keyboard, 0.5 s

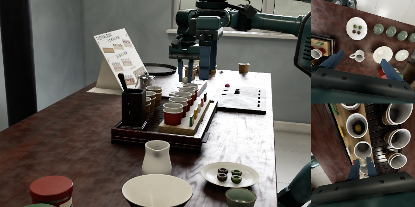R 110 302 1382, 1 100 1, -97 1 25, 21. L 124 175 911, 0 100 0, -26 0 -97, 110. Base. Camera 476, 1 27 96, 100 -2 0

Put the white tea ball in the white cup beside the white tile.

R> a5 f20 s11 x4
